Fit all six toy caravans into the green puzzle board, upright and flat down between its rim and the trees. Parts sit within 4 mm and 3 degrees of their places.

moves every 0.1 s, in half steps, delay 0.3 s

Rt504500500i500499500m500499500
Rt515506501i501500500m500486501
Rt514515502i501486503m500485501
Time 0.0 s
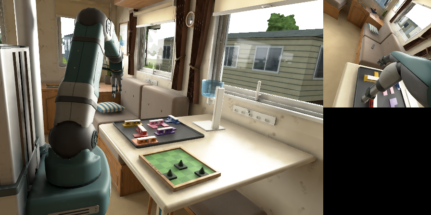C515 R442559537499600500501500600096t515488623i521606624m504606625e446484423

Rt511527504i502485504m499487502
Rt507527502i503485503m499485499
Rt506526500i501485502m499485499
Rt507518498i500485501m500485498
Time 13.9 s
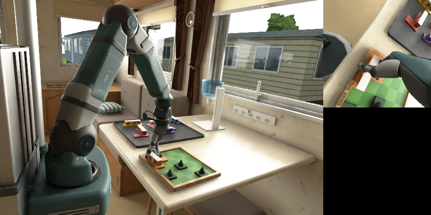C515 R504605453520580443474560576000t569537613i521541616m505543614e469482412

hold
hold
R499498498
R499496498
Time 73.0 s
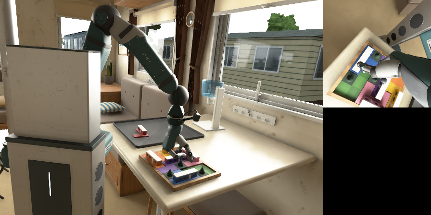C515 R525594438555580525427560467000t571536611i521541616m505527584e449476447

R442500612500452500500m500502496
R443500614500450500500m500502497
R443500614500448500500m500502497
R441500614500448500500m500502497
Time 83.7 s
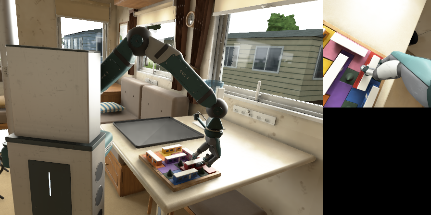C515 R543603435443580482576560524000t558539617i521542617m505540564e480493443

R501502502
R500504500
hold
hold
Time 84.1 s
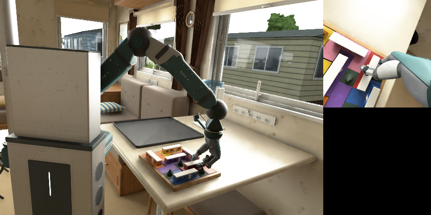C515 R542604435442580482576560524000t558539617i521542616m505540564e481493443

hold
hold
Rt504495499
hold
Rt505495499
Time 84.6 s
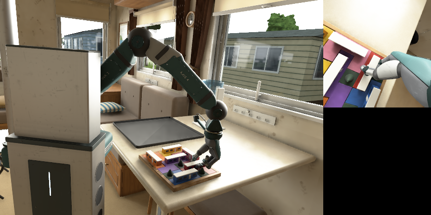C515 R542605435442580482576560524000t558539617i521542617m505540564e481493443

Rt505494499
Rt505495499
Rt505497498
Rt505499497
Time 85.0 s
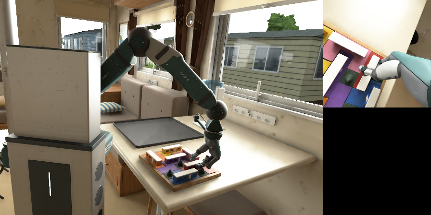C515 R543605435442580482576560523000t562534616i521541616m505540564e481493443

Rt505501497
Rt505501497
Rt504501497
Rt505501497
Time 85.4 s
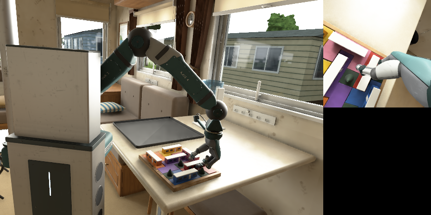C515 R543605435442580482576560523000t569530613i521541616m505540564e481493443

Rt504501497
Rt506502496
R499500498
R501496496
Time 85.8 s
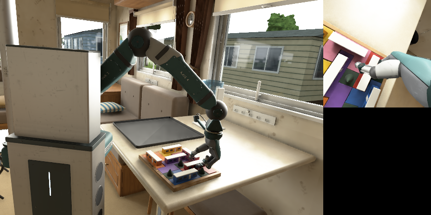C515 R543605435442580482576560523000t575532610i521541616m505540564e481493443

R503484495
R502468493500502500500t498500501
R505450484500504500500t494501504
R508436474500506500500t492502505
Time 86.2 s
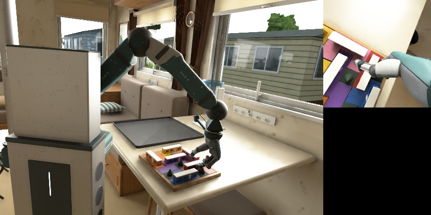C515 R543604435442580482576560523000t580533606i521541616m505540564e481493443

R511426471500506500500t493502504
R510422473500506500500
R505428484t497501502
R501440496t498501501
